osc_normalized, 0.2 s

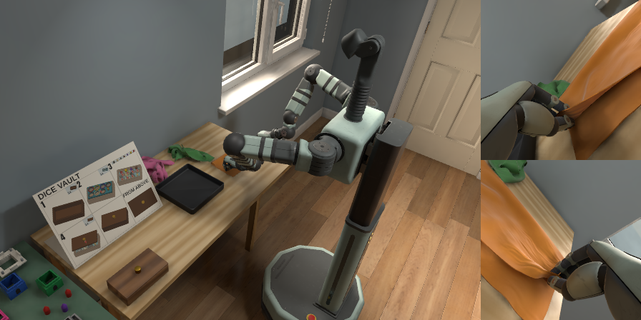R 509 -144 27, 26 2 -97, 97 -2 26, 0, tips 14 36 103, 17 48 105, 3 46 105, -11 43 102. L 529 92 22, 37 -5 -93, -92 13 -37, 0, tips 13 -35 105, 21 -42 105, 2 -37 105, -9 -36 47. Base. Camera -263 1276 1194, 41 -67 -62, -82 -57 8

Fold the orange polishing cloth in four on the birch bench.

[-0.043, 0.002, -0.003, 0.001, 0.000, 0.015, 1.00, 0.000, 0.000, 0.000, 0.000, 0.000, 0.000, 0.000, 0.000, 0.000, 0.000, 0.000, 0.000, -0.043, 0.005, 0.003, -0.001, -0.011, 0.000, 1.00, 0.000, 0.000, 0.000, 0.000, 0.000, 0.000, 0.000, 0.000, 0.000, 0.000, 0.000, 0.000, 0.000, 0.000, 0.000]
